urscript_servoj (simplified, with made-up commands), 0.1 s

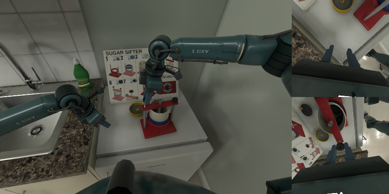R joints 99 31 -99 96 -79 74 155, 474 -70 1079, 2 19 -98, -100 3 -1, 25. L joints 63 45 -76 109 -112 71 8, 462 121 974, 20 -28 -94, -81 -59 0, 42. Torso joints 495. Base. Head -8 43. Camera 111 -12 1428, 72 -11 -68, -15 -99 0
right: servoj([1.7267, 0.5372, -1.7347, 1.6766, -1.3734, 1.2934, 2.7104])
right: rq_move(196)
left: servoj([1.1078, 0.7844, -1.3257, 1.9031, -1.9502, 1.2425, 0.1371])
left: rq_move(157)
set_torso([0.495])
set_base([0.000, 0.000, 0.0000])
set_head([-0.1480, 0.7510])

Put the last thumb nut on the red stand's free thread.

right: servoj([1.7106, 0.5258, -1.7420, 1.6716, -1.3892, 1.2751, 2.7160])
right: rq_move(213)
